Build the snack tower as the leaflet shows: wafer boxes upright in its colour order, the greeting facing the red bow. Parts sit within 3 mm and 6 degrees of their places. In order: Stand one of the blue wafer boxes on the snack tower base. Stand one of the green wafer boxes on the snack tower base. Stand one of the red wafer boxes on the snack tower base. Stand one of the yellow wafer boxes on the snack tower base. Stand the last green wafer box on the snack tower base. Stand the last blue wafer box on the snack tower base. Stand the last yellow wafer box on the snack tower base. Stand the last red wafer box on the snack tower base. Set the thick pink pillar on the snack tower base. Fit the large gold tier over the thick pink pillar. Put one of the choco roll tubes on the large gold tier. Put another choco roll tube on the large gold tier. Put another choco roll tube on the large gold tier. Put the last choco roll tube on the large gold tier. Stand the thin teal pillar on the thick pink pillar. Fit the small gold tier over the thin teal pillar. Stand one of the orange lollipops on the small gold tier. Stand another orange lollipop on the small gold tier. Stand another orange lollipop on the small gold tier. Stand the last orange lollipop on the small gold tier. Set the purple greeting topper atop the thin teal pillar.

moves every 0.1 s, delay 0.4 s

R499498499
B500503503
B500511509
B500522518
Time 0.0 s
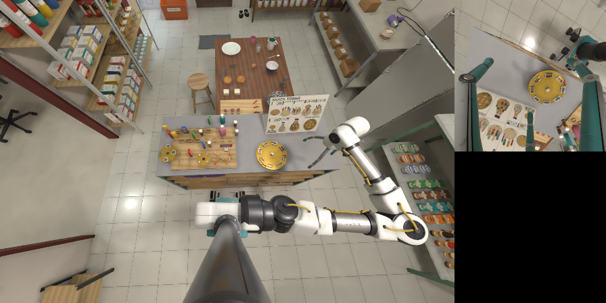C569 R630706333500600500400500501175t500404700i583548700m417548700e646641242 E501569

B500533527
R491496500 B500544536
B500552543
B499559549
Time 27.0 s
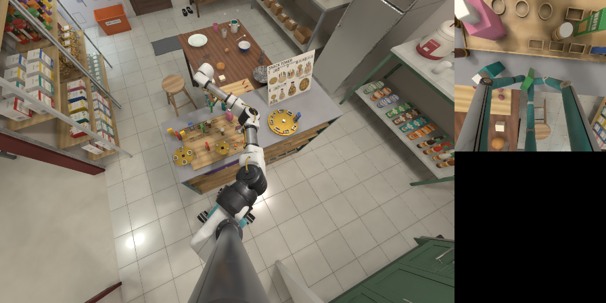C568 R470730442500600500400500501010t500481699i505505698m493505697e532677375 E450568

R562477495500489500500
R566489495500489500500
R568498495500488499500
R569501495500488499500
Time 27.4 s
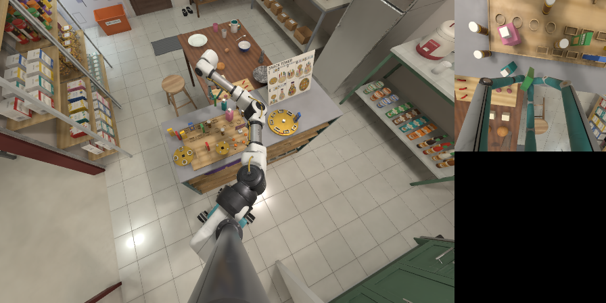C568 R480711442500600501400501495010t500481699i506504698m494505698e539665377 E450568

R569502495500488499500
R569503495500489499500
R569503495500489499500
R569503495500488499500i497490498m500492499
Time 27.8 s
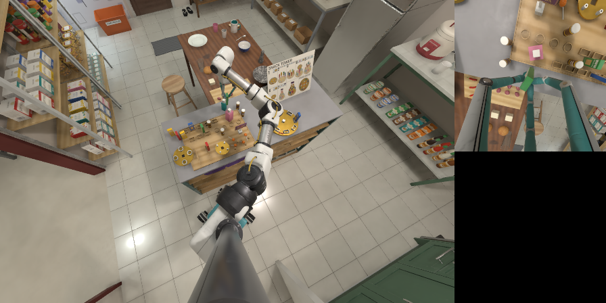C568 R502708441501600501402501482010t500481699i505504698m493504698e557660373 E450568

R569503495500488500500
R569503495500488500500
R569503495500488499500
R569503495500488499500
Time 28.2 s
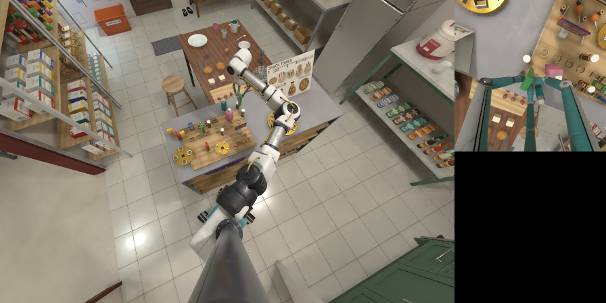C568 R525709440502600501405502469010t500481699i505504698m493504698e574654366 E450568

R569503495501488499500
R569503495501489499500
R569503495501489499500
R569503496500489499500
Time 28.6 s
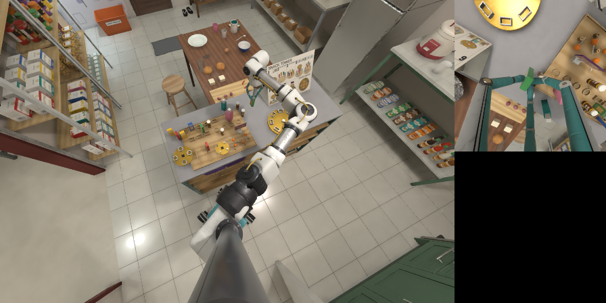C568 R548711440502600501411503455010t500480699i505504698m493504698e587645356 E450568

R569504496500488499500
R569504495500488499500
R569504495501488499500e506499492
R569504495501488498500e504504496
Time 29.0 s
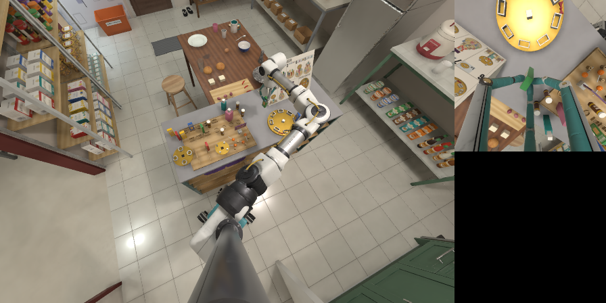C568 R571713439503600502417503444010t500480699i505504698m492504698e595636348 E450568

R568507495501488498500
R566510495500489498500
R562519495500490499500
R553527496500491499500
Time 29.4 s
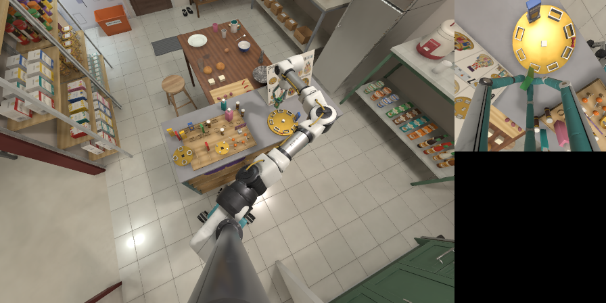C568 R595715438503600503426504433010t500480699i505504698m492504698e598633343 E450568

R537531497500493499500
R520529498
R508519498
hold
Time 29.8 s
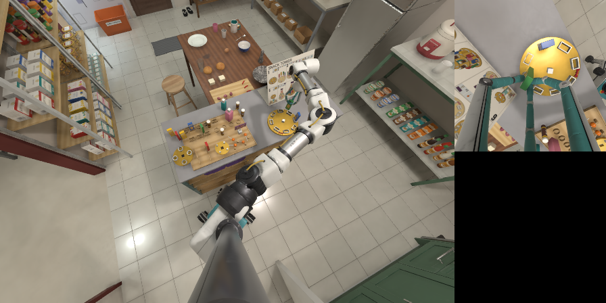C568 R617720437503600503435504424010t500480699i505504698m492504698e599634343 E450568

R499501497501500499500
hold
hold
hold
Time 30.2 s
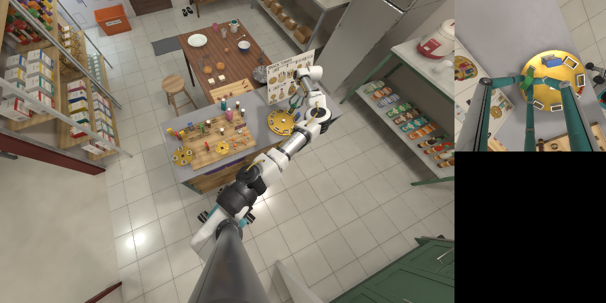C568 R624729437504600503439504421010t500480699i505504698m492504698e597638345 E450568

R498499497501500502500t500514496i499490498m502492498
R498499496502501504500
R498500496
R498502497
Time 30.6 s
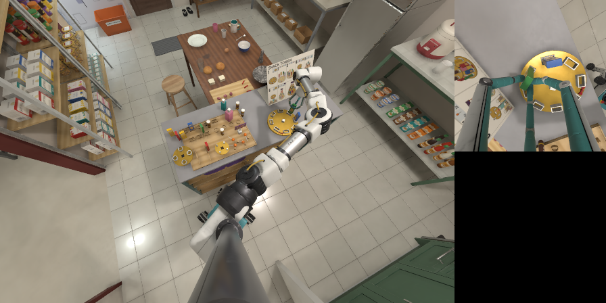C568 R624729437504600504439505421010t500480699i505504698m492504698e598638345 E450568

R498504498501500501500
R498506498
R499509498
R499511498
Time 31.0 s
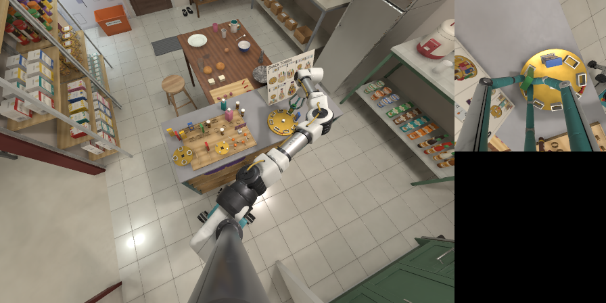C568 R624730437501600505438505421010t500480699i505504698m492504698e598637344 E450568

R499509498
hold
hold
hold
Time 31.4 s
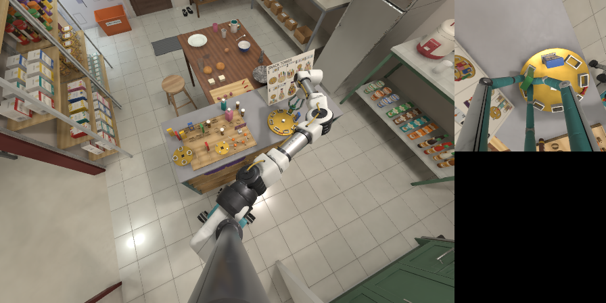C568 R624732437500600506438505421010t500480699i505504698m492504698e599638344 E450568

hold
Rt500511496i499493498m501494498
Rt500504499i500498500m500498500
Rt500499500i501500500m499500500
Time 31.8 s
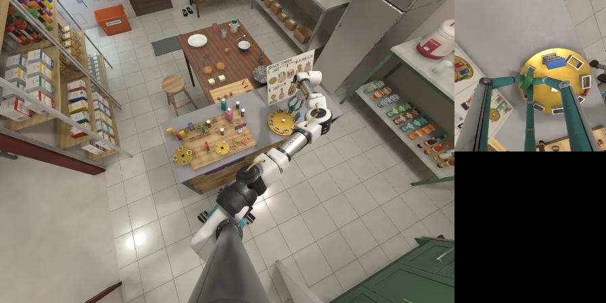C568 R624734437500600506438505421010t500480699i505504698m492504698e598638344 E450568

Rt500499500i502500500m499501500
Rt500499500i503501500m498501500
Rt500498500i503501500m497501500
Rt500495500i508503501m493503501
Rt500493500i513506501m490506501
Rt500496500m491505501
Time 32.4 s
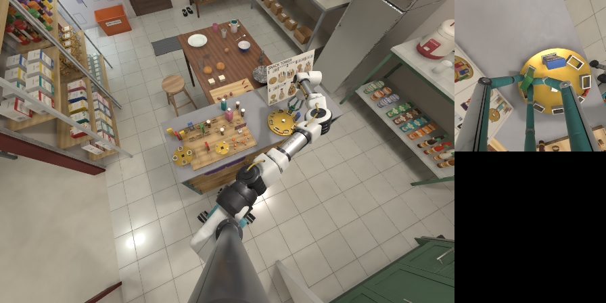C568 R624734437500600506438505421013t500478699i505505698m492505698e598638344 E450568

Rt500501500i507504500m495504500
Rt500503500i503501500
Rt500504500m499501500
Rt500502500
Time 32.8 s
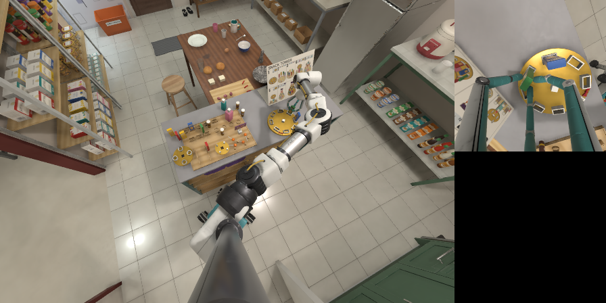C568 R624735437500600506438505421028t500473699i514509699m485508699e598638344 E450568

hold
hold
hold
hold
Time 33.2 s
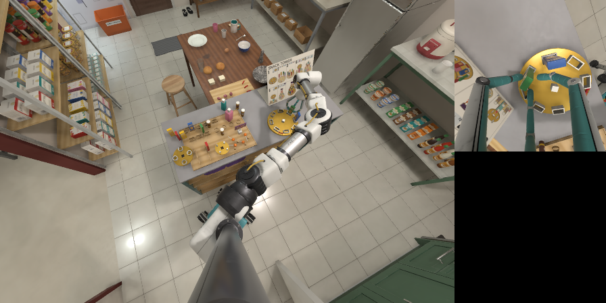C568 R624734437500600506438505421035t500475699i521512699m479512699e598638344 E450568

R497499498
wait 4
R499486498t500498500i502501500m498501500
R497473497
R484464491500501500500
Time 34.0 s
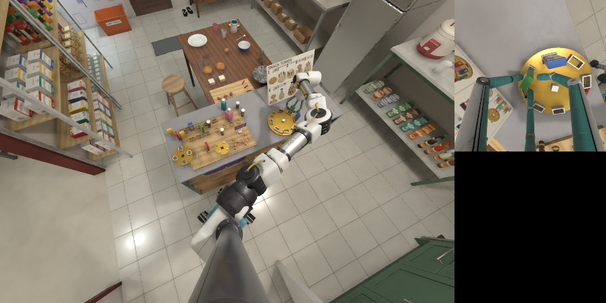C568 R623735437500600506438505421035t500475699i521512699m479512699e598638344 E450568

R468463483500503500500
R452471476499504500500
R443480471499504500500
R438490470499505501500
R436495470499505501500
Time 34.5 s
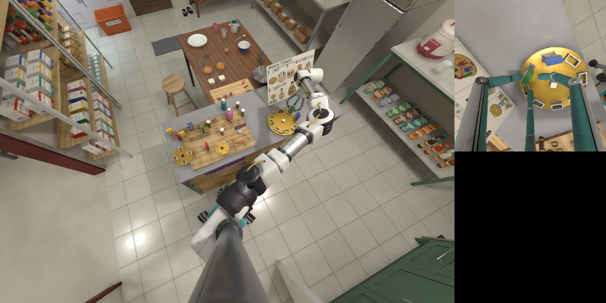C568 R622728436500600506438505422039t500474699i523513699m478513699e600636342 E450568

R436498469499505501500
R436498469499505501500
R436498469499505501500
R436498469499505501500
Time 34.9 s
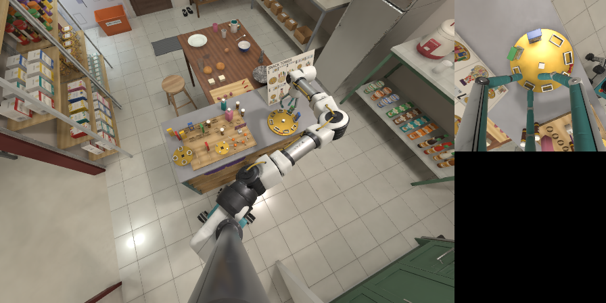C568 R605721428501600505435505425040t500473699i523513699m477513699e604627332 E450568

R436498469499505501500
R436499469499505501500e498501505
R436499470499505501500e498504507
R436499470499504501500
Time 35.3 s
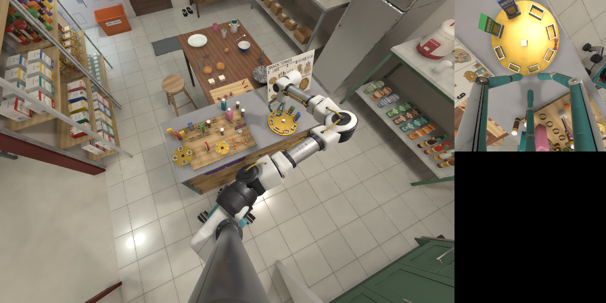C568 R584720418501600505430504429040t500473699i523513699m477513699e606621328 E450568

R436498470499505501500
R435498470499505501500
R436499469499505501500
R436499469499505501500
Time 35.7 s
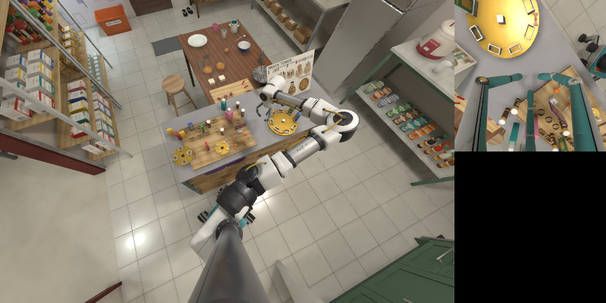C568 R565720409501600504426504432040t500473699i523513699m477513699e605620328 E450568

R436499469499505501500
R436498469499505501500
R436499470499505501500e482530534
R436499470499505501500
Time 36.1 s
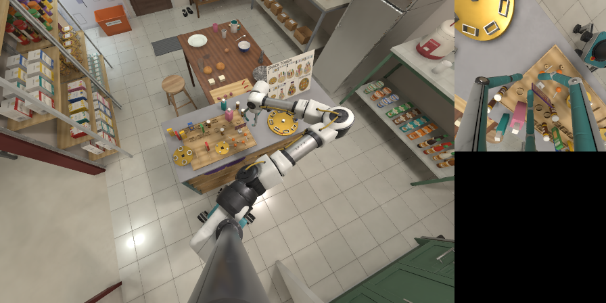C568 R541720398501600503422503437040t500473699i523513699m477513699e603622333 E450568

R436498470499505501500
R436498469499504501500
R436498469499504500500
R436499469499505500500
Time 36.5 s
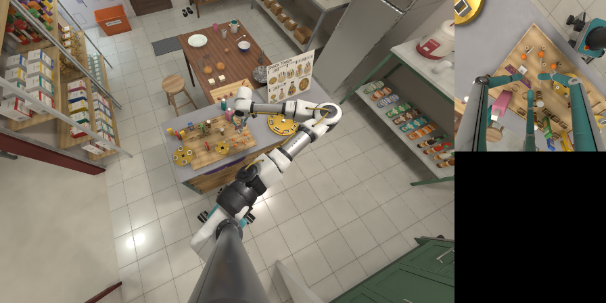C568 R520720388501600502419502442040t500473699i523513699m477513699e598628343 E450568

R436499469499505500500
R437501469499505501500
R439504470499505501500e439549526
R443509471499505500500e441542520
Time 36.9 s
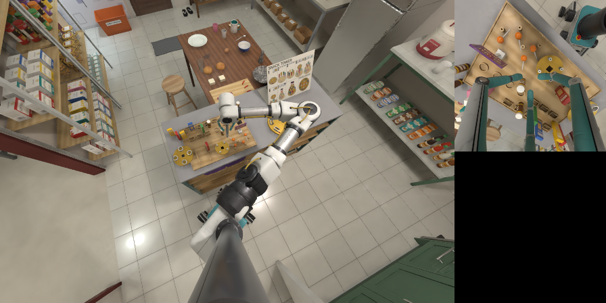C568 R498720378500600501416501446040t500473699i523513699m477513699e587644357 E450568

R456515478e455531512
R471519485500502500500
R487515492
hold
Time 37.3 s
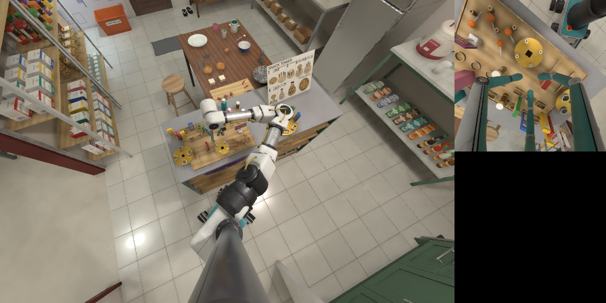C568 R477721368500600500413500451040t500473699i523513699m477513699e567664369 E450568

R499501498
hold
hold
hold
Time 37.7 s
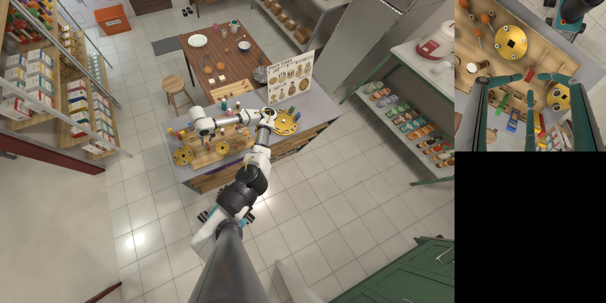C568 R466727362501600499411500454040t500473699i523513699m477513699e554673372 E450568

hold
R501499499
hold
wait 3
R500505498
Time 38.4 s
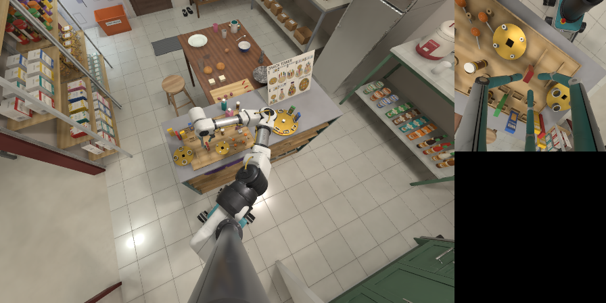C568 R465727362500600500411500454040t500473699i523513699m477513699e554674372 E450568

R500512498
R500518498
R500520499
R500519499
R500517499
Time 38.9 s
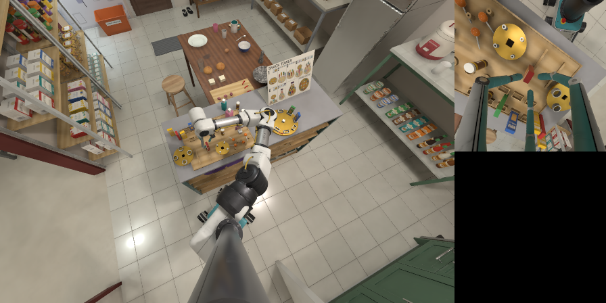C568 R466728362500600500411500454040t500473699i523513699m477513699e554674372 E450568

R500512498
hold
hold
Rt500503500i498499500m502499500
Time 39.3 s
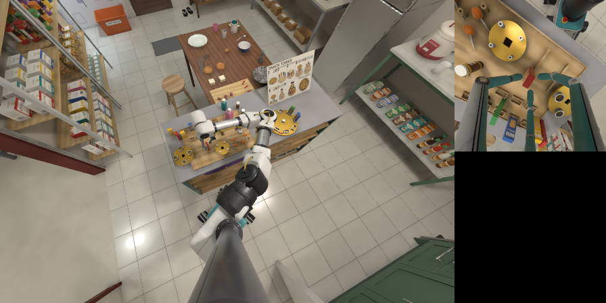C568 R466735362500600499411500454040t500473699i523513699m477513699e555676371 E450568

Rt500505500i496498500m504497500
hold
Rt500505500i496498500m504497500
Rt500505500i496498500m504498500
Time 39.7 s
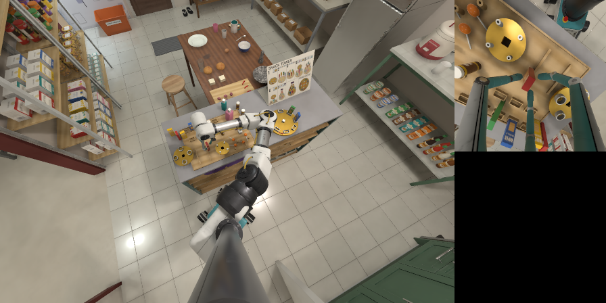C568 R466738362500600500411500454040t500474699i523513699m477513699e556677371 E450568

Rt500505500m504498500
Rt500505500i497498500m504498500
Rt500499500i496498500m504497500
Rt500499500i496497500m499500500
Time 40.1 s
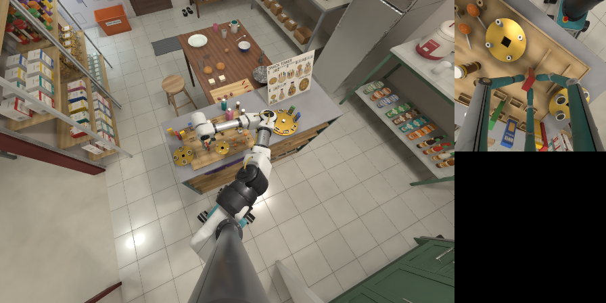C568 R466738362500600500411500454027t500480699i518510699m482510699e556677371 E450568

Ri496497500m499500500
Ri496497500
Rt500503499i498498499m503498499
Rt500508497i494496497m509495497
Rt500512496i489493495m514492495
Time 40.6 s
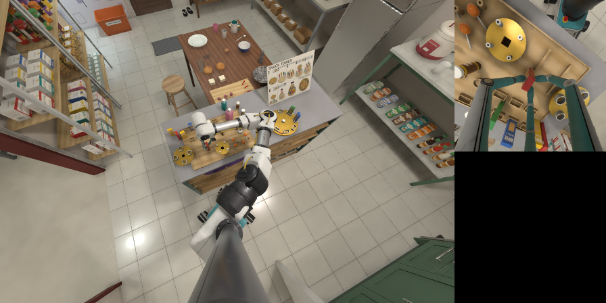C568 R466738362500600500411500454021t500481700i513508699m486508700e556677371 E450568

Rt500512496i489491495m511492496
Ri491490496m506492497
Rt500511497i495490497m502492498
Ri496490497
